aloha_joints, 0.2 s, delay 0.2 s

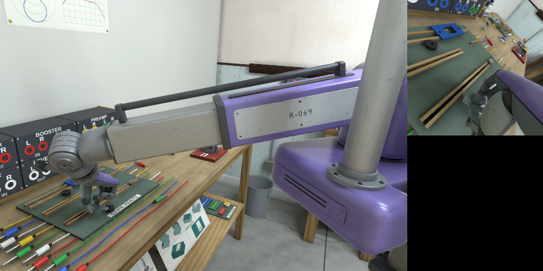R joints -71 77 201 -31 -87 110, 353 585 34, -7 5 -100, 81 -58 -9, 0, tips 18 38 104, 20 56 103, 7 32 73, -8 28 67, -16 31 59. Torso joints 701. Base. Camera -312 568 466, 87 -37 -32, -38 -92 5
[-1.234, 1.339, 0.201, -0.535, -1.520, 1.928, 0.00, 0.018, 0.038, 0.104, 0.020, 0.056, 0.103, 0.007, 0.032, 0.073, -0.008, 0.028, 0.067, -0.016, 0.031, 0.059, 0.701, 0.000, 0.000, 0.000]

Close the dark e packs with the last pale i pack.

[-1.130, 1.319, 0.152, -0.579, -1.263, 1.715, 0.00, 0.018, 0.041, 0.102, 0.020, 0.052, 0.101, 0.006, 0.032, 0.074, -0.008, 0.029, 0.066, -0.016, 0.031, 0.060, 0.701, 0.000, 0.000, 0.000]
